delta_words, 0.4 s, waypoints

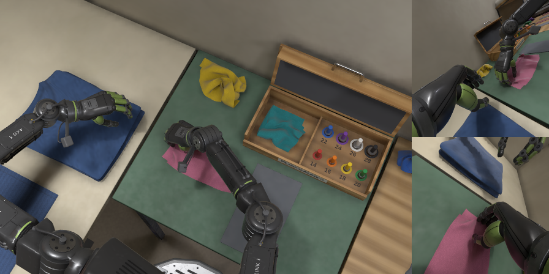R -148 1516 530, 1 100 0, -84 0 55, 32, tips 15 23 124, 21 70 125, 4 71 125, -12 71 121, -27 73 109. L -309 1388 576, 45 89 2, -81 42 -41, 36, tips 15 -21 124, 21 -72 126, 4 -72 125, -12 -73 121, -28 -75 109. Base. Camera 2371, -4 94 35, 100 4 0

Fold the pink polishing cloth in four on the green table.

R right 3 down 3 near 2 tipaway 0 close 10t500505500i500494500m500494500r500494500l500493500 L right 0 open 1t500500500i500500500m500500501r500500500l500500500
